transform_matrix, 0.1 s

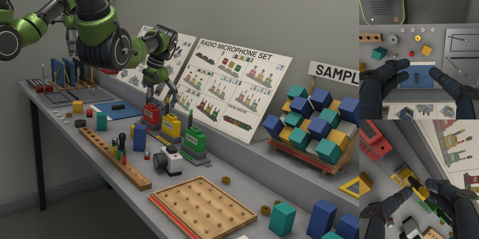R 535 31 138, 35 -20 -91, 79 -47 41, 19, tips 0 -19 145, 12 18 147, -12 17 147. L 328 399 272, 0 -1 -100, 10 99 -1, 31, tips 0 25 145, 12 -23 147, -12 -24 146. Base. Camera -110 -848 501, 59 73 -36, 79 -60 8
right matrix: 0.508 0.786 0.352 0.535 0.861 -0.466 -0.203 0.031 0.004 0.406 -0.914 0.138; gripper: 0.019; thumb: 0.000 -0.019 0.145; index: 0.012 0.018 0.147; middle: -0.012 0.017 0.147
left matrix: -0.994 0.105 -0.004 0.328 0.105 0.994 -0.005 0.399 0.004 -0.006 -1.000 0.272; gripper: 0.031; thumb: 0.000 0.025 0.145; index: 0.012 -0.023 0.147; middle: -0.012 -0.024 0.146
base: 0.000 0.000 0.000

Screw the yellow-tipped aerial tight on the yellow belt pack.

right matrix: -0.069 0.916 0.394 0.538 0.998 0.064 0.025 0.028 -0.002 0.395 -0.919 0.137; gripper: 0.020; index: 0.012 0.019 0.147; middle: -0.012 0.018 0.146
left matrix: -0.994 0.105 -0.004 0.328 0.105 0.994 -0.005 0.399 0.003 -0.005 -1.000 0.272; middle: -0.012 -0.023 0.146
